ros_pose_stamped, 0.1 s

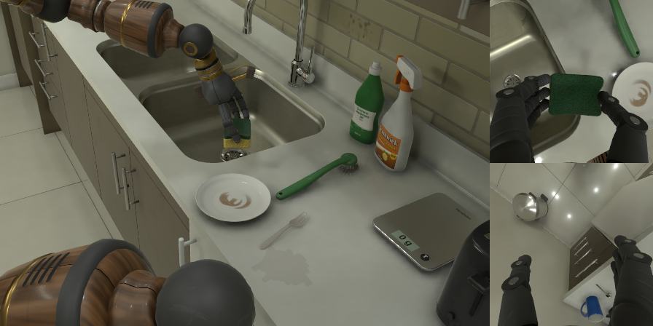R 699 -236 1115, 0 0 -100, 0 100 0, 126, tips 0 -75 145, 23 74 147, 0 74 147, -23 74 147. L 507 592 992, 40 10 -91, 24 -97 0, 75, tips 0 52 145, 23 -40 147, 0 -41 147, -23 -42 147. Camera 783 -490 1680, -18 79 -58, 97 25 4
right_pose: {position: {x: 0.6986, y: -0.2361, z: 1.1147}, orientation: {x: 0.000, y: -1.000, z: 0.000, w: 0.000}}
right_gripper: {position: 0.1261}
right_thumb: {thumb_x: 0.0000, thumb_y: -0.0753, thumb_z: 0.1451}
right_index: {index_x: 0.0230, index_y: 0.0736, index_z: 0.1467}
right_middle: {middle_x: 0.0000, middle_y: 0.0736, middle_z: 0.1467}
right_ring: {ring_x: -0.0230, ring_y: 0.0736, ring_z: 0.1467}
left_pose: {position: {x: 0.5069, y: 0.5918, z: 0.9925}, orientation: {x: -0.971, y: -0.118, z: -0.207, w: 0.024}}
left_gripper: {position: 0.0752}
left_thumb: {thumb_x: 0.0000, thumb_y: 0.0516, thumb_z: 0.1449}
left_index: {index_x: 0.0230, index_y: -0.0398, index_z: 0.1468}
left_middle: {middle_x: 0.0000, middle_y: -0.0413, middle_z: 0.1469}
left_ring: {ring_x: -0.0230, ring_y: -0.0420, ring_z: 0.1469}

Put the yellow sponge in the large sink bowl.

right_pose: {position: {x: 0.6988, y: -0.2362, z: 1.1146}, orientation: {x: 0.000, y: -1.000, z: 0.000, w: 0.000}}
left_pose: {position: {x: 0.4836, y: 0.6382, z: 0.9880}, orientation: {x: -0.962, y: -0.176, z: -0.203, w: 0.041}}
left_gripper: {position: 0.0603}
left_thumb: {thumb_x: 0.0000, thumb_y: 0.0472, thumb_z: 0.1452}
left_index: {index_x: 0.0230, index_y: -0.0382, index_z: 0.1467}
left_middle: {middle_x: 0.0000, middle_y: -0.0380, middle_z: 0.1467}
left_ring: {ring_x: -0.0230, ring_y: -0.0386, ring_z: 0.1468}
